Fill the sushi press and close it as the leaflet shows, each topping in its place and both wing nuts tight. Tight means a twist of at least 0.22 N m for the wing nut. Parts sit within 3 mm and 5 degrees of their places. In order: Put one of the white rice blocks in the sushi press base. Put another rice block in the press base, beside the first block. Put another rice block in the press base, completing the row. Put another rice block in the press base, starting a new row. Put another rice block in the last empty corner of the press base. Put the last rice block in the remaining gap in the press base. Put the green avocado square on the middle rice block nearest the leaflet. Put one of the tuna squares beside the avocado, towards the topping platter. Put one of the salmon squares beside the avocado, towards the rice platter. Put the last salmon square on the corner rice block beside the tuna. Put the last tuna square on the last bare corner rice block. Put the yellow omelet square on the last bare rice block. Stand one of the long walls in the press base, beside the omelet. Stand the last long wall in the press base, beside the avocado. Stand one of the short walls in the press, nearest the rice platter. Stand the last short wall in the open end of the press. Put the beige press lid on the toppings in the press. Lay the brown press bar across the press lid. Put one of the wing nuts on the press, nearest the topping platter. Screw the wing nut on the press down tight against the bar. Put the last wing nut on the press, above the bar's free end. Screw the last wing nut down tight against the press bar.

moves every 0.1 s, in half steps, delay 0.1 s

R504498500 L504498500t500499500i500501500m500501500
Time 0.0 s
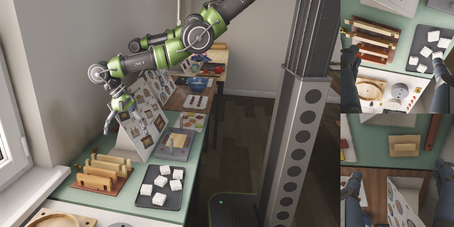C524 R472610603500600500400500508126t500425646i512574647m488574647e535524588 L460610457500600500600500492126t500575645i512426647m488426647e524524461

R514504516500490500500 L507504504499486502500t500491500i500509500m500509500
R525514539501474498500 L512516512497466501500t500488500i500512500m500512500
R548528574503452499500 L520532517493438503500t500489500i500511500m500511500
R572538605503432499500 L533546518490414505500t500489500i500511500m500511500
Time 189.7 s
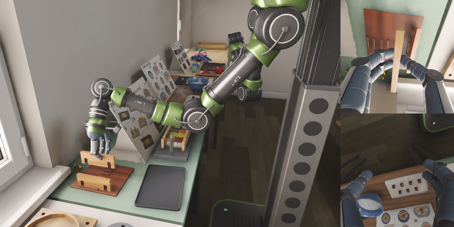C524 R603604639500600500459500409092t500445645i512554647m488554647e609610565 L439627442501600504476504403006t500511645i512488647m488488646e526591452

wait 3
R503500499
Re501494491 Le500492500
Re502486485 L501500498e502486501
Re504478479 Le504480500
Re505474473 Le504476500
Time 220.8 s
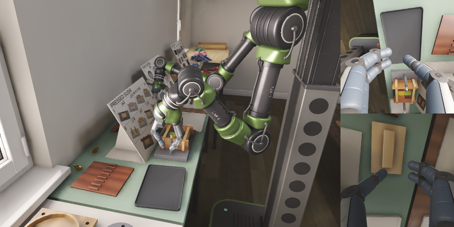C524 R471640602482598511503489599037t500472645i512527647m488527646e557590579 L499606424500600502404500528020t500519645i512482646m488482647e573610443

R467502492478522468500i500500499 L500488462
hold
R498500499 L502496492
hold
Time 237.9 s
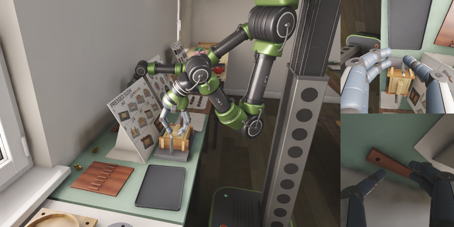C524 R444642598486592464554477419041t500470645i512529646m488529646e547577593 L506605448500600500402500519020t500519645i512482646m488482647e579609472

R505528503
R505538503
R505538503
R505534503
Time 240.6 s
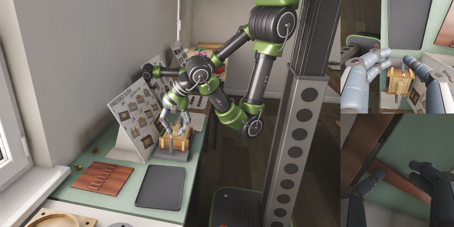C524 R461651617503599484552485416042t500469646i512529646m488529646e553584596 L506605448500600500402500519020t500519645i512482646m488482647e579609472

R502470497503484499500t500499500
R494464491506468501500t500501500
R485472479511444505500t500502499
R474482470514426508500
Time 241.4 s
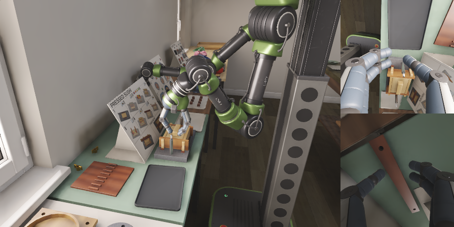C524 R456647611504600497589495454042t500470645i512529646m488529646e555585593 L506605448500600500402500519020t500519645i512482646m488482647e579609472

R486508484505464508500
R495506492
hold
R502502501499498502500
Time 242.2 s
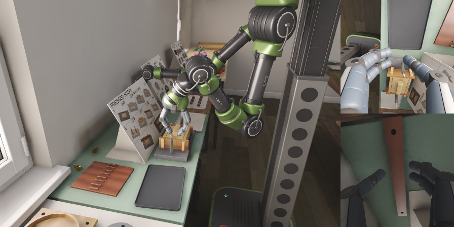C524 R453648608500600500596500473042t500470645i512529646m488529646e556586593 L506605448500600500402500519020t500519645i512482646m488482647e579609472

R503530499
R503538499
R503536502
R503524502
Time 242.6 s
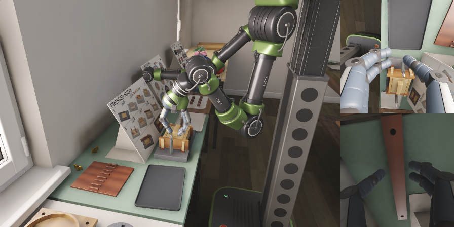C524 R453653608500600500596500473042t500470645i512529646m488529646e555585593 L506605448500600500402500519020t500519645i512482646m488482647e579609472

hold
hold
R503500499
hold
hold
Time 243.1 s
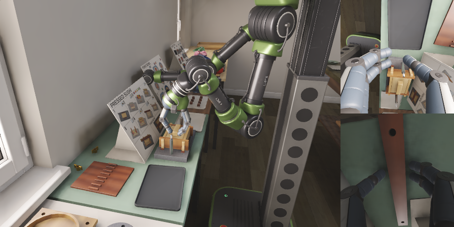C524 R453655608500600500596500473042t500470645i512529646m488529646e555585593 L506605448500600500402500519020t500519645i512482646m488482647e579609472

hold
Rt500504500i500496500m500496500
Rm500495500
Rt500504500i500495500
Rt500504500i500496500m500495500
Rt500504500i500496500m500496500
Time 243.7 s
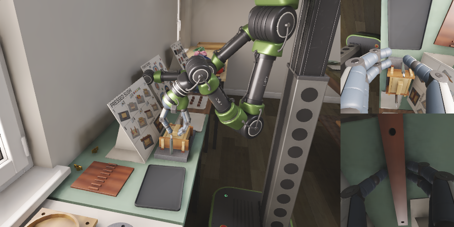C524 R453655608500600500596500473033t500474645i512524646m488524646e555585593 L506605448500600500402500519020t500519645i512482646m488482647e579609472

Rt500504500i500496500m500496500
Rt500504500i500496500m500496500
Rt500501500i500496500m500495500
Rt500503499i500498499m500498499
Rt500512496i500491497m500491497
Rt500521492i500485495m500485495
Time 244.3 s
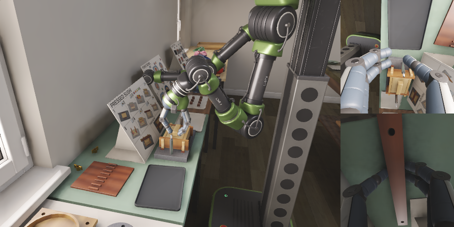C524 R453655608500600500596500473027t500476645i512520646m488520646e555585593 L506605448500600500402500519020t500519645i512482646m488482647e579609472

Rt500523491i500484494m500483494
R502496501i500483494
R502480501m500482494
R502464501i500482494
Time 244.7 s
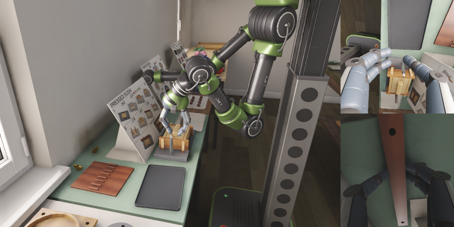C524 R453655608500600500596500473024t500479644i512520646m488520646e555585593 L506605448500600500402500519020t500519645i512482646m488482647e579609472

R502464501
hold
R503488499
hold
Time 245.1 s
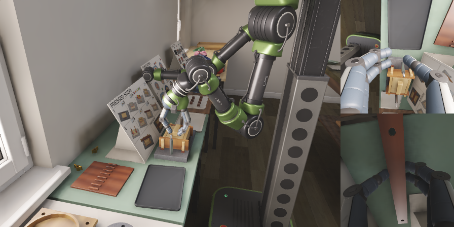C524 R453651608500600500596500473024t500479644i512520646m488520646e556586593 L506605448500600500402500519020t500519645i512482646m488482647e579609472

hold
hold
R509490501499518502500
R521484501497538501500
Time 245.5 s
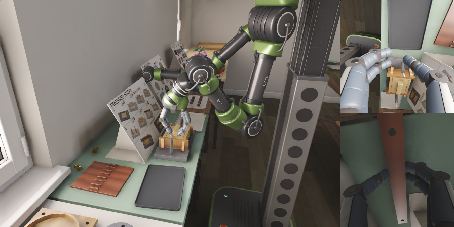C524 R453650608500600500596500471024t500479644i512520646m488520646e556586593 L506605448500600500402500519020t500519645i512482646m488482647e579609472

R552474506496558502500
R583466513496568502500
R619462521496562502500
R641460525496552502500
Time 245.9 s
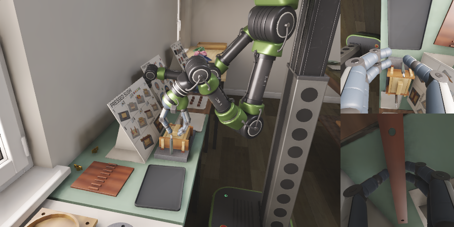C524 R464646609498600498582500442024t500479644i512520646m488520646e565594591 L506605448500600500402500519020t500519645i512482646m488482647e579609472

R655462529496544502500
R662462531497538501500
R663462529497534501500
R663462529498532499500
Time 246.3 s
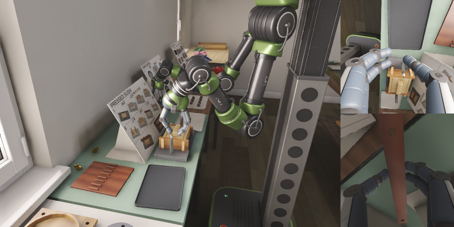C524 R488640614496600497567500425024t500479644i512520646m488520646e585604590 L506604448500600500402500519020t500519645i512482646m488482647e579609472

R662460522498530499500
R664458508498526499500
R661452490501520498500
R654448467
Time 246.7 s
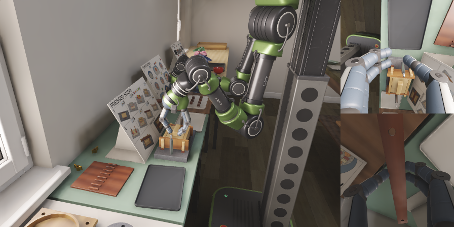C524 R513633616494600497554500416024t500479644i512520646m488520646e605609588 L506605448500600500402500519020t500519645i512482646m488482647e579609472

R637444436504498498500
R616444409504488498500
R576450383502476497500
R538458361502466497500
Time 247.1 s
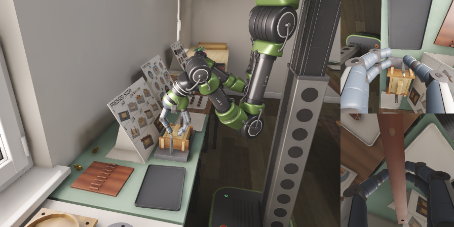C524 R532625604495600499557502418024t500479644i512520646m488520646e621610585 L506604448500600500402500519020t500519645i512482646m488482647e579609472

R501468348500460496500
R479474342500456496500
R467478339498454496500
R463480339498452496500
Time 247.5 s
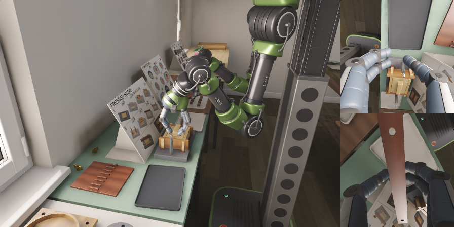C524 R531620580497600499574502432024t500479644i512520646m488520646e617610585 L506605448500600500402500519020t500519645i512482646m488482647e579609472

R461480338497452498500
R459482337498452496500
R456488337498454496500
R454494338497458498500
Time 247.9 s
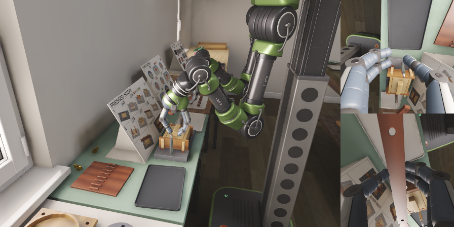C524 R524618555499600498588500453024t500479644i512520646m488520646e605609579 L506605448500600500402500519020t500519645i512482646m488482647e579609472

R450502340497462498500
R447510348495466497500
R453514370495472497500
R461516399497478498500t500520492i500482493m500482492
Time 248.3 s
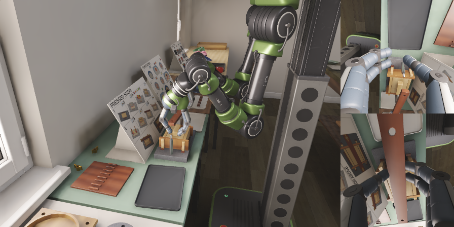C524 R516619531502600497595498470024t500479644i512520646m488520646e594606569 L506605448500600500402500519020t500519645i512482646m488482647e579609472

R476514436
R488514467498492499500
R497512486
R500510496
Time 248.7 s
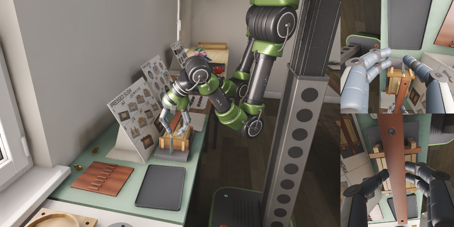C524 R513622523503600497597496476024t500478644i512519646m488520646e591604566 L506605448500600500402500519020t500519645i512482646m488482647e579609472

hold
hold
hold
hold
R503506502
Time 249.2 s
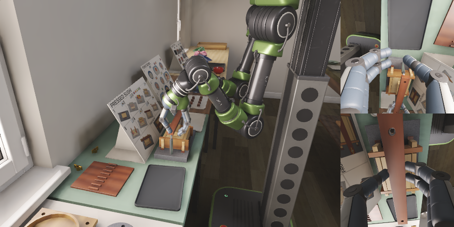C524 R513622523503600497597496476024t500478644i512519646m488520646e591604566 L506605448500600500402500519020t500519645i512482646m488482647e579609472

R503512502502498501500
R503514502
R501510503502500501500
R502506501
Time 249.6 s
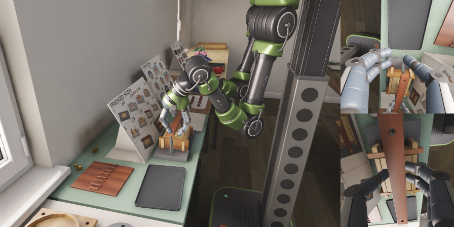C524 R513624523503600497597497476024t500478644i512519646m488520646e592605566 L506605448500600500402500519020t500519645i512482646m488482647e579609472

R503504499500500500500
R504504500
R506502501
R505502503
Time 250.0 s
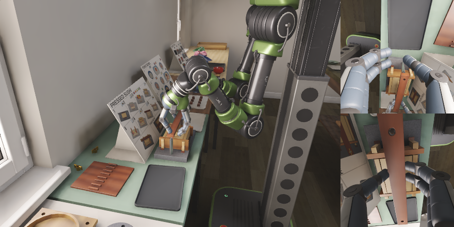C524 R513625523503600498597497476024t500478644i512519646m488520646e592605566 L506605448500600500402500519020t500519645i512482646m488482647e579609472

R502502504
hold
R499502502
R500502500
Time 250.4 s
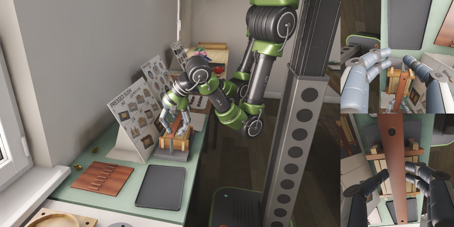C524 R513626523503600498597497476024t500478644i512519646m488520646e593605566 L506605448500600500402500519020t500519645i512482646m488482647e579609472

R502504501
hold
hold
hold
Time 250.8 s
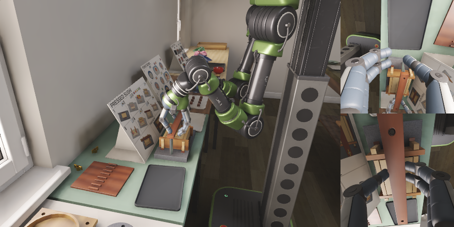C524 R513627523503600498597497476024t500478644i512519646m488520646e593605567 L506605448500600500402500519020t500519645i512482646m488482647e579609472

hold
R503504499
R502510501
R502514501
R499512502500502500500
R502508501
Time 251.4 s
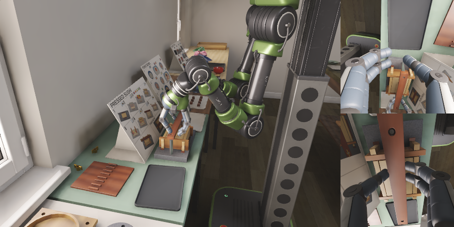C524 R513628523503600498597497476024t500478644i512519646m488520646e593605567 L506605448500600500402500519020t500519645i512482646m488482647e579609472

R503504499500500500500
R505502499499498502500
R506502501
hold
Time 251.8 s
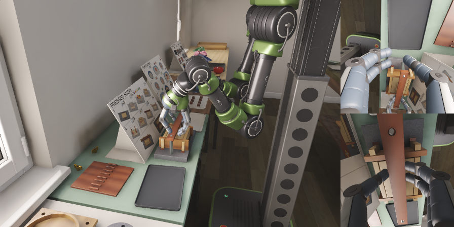C524 R513629523503600498597497476024t500478644i512519646m488520646e594605567 L506605448500600500402500519020t500519645i512482646m488482647e579609472

R502500504500500500500
R501502503500502500500
R499502502
R500502500
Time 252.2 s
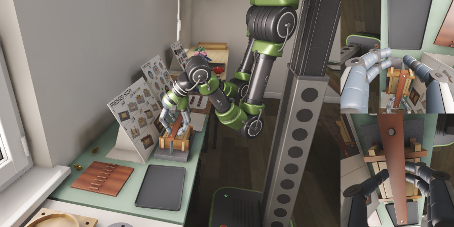C524 R513630523502600498597497476024t500478644i512519646m488520646e594605567 L506605448500600500402500519020t500519645i512482646m488482647e579609472

R502502501
R503504502500498500500
R503504502
hold
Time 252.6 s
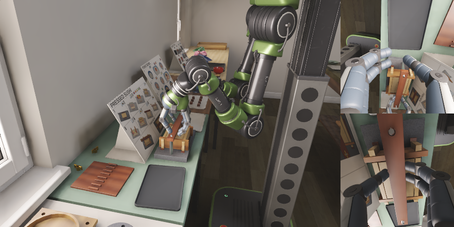C524 R513631523503600498597497476024t500478644i512519646m488520646e594605567 L506605448500600500402500519020t500519645i512482646m488482647e579609472

hold
hold
Rt500515495i500486495m500486495 L498504527502506501500t500503500i500497500m500497500
Rt500505499i500495499m500495499 L492512556504510500500
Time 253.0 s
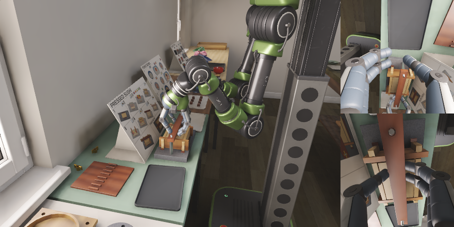C524 R513631523503600498597497477024t500478644i512519646m488520646e594605567 L506605449500600501402500520020t500519646i512481646m488482647e579609472

Rt500499500i500501500m500501500 L484522596506518501500
R503496502t500498500i500502500m500502500 L478530627509524501500
R503484502t500497500i500503500m500503500 L474534650512530500500
R503466502500502500500t500497500i500504500m500504500 L473538664513532501500
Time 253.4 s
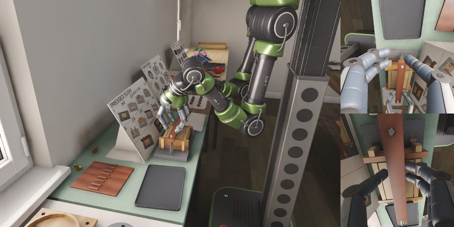C524 R513630523503600498597497477029t500475645i512522646m488522646e594605567 L502609466500600504405499531025t500522646i512479646m488479647e582610476

R505440508499508502500t500495500i500506500m500505500 L471540670516534500500
R510424522498516503500t500497500m500505500 L470540672516534500500
R524418561497530505500 L470542672516534500500
R538426603496542507500 L469540673514534499500
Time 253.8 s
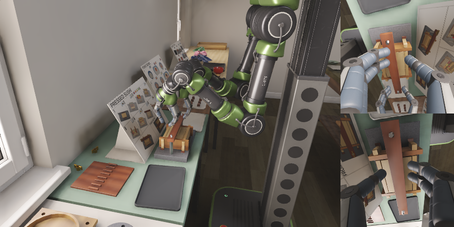C524 R514620526501600497595498469039t500471645i512527646m488527646e593605567 L497616493502599512412496548025t500522646i512479646m488479647e583610478

R552444642496552507500 L471540674515532498500
R560464663498556508500 L469540673515532498500
R563478672498558508500 L471538667514532497500
R566484676499558509500 L473536655514530497500
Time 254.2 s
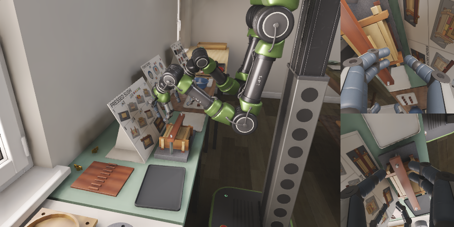C524 R522613550495600495582501443039t500471645i512528646m488528646e601608576 L492622520506598518422494562025t500522646i512479646m488479647e576609481

R566486676501558510500 L478528627511524497500
R566486676501558510500 L483522597510518499500
R566486676503558511500 L490512559507512500500
R567486674504558509500 L496506530
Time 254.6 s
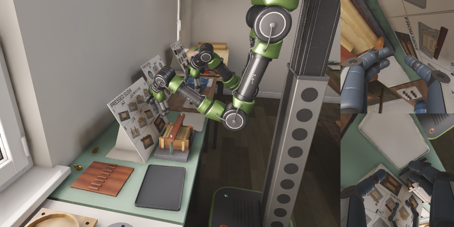C524 R531611578488599496561504421039t500471645i512528646m488528646e614610584 L488626537510597521430492571025t500522646i512479646m488479647e570608486

R567488674504558509500
R565488673506558509500
R564488675506558509500
R564488675506558509500
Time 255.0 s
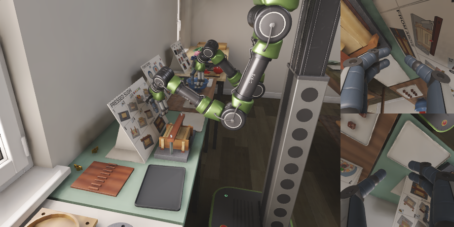C524 R541609605482598502533508406039t500471645i512528646m488528646e623610585 L488627539510597523431491571025t500522646i512479646m488479647e570608486

R564486675507558507500
R567488674509558508500
R566488676509558508500
R565488673510558506500
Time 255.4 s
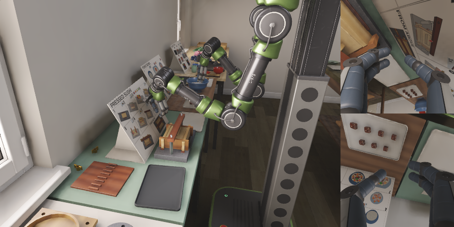C524 R550607633480597511502511401039t500471645i512528646m488528646e622610583 L488627539510597523430491571025t500522646i512479646m488479647e570608486

R563488670510558506500
R558488658510554504500
R548490632510544504500
R539490601508534502500
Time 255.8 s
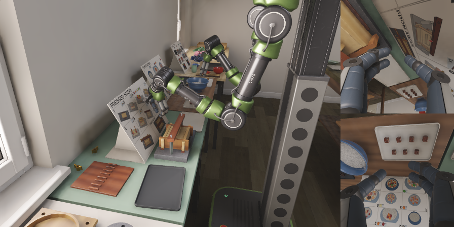C524 R559605659481596520473514405039t500471645i512528646m488528646e614610588 L488627539510597523430491571025t500522646i512479646m488479647e570608486

R525494562506522501500
hold
hold
L501498498
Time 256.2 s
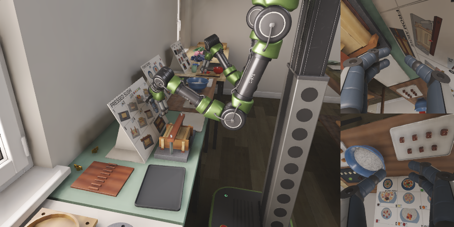C524 R562604667482596524464516408039t500471645i512528646m488528646e612610591 L488627539510597523430491571025t500522646i512479646m488479647e570608486

R502498501
hold
hold
B500507500
B500519499
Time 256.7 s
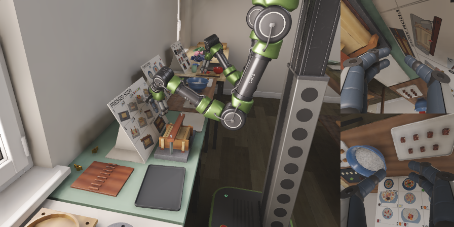C524 R562605667483596524464516408039t500471645i512528646m488528646e612610590 L488627538510597522430491571025t500522646i512479646m488479647e569608485

B499532498
B499543498
R500494488 B499552498
B499559498
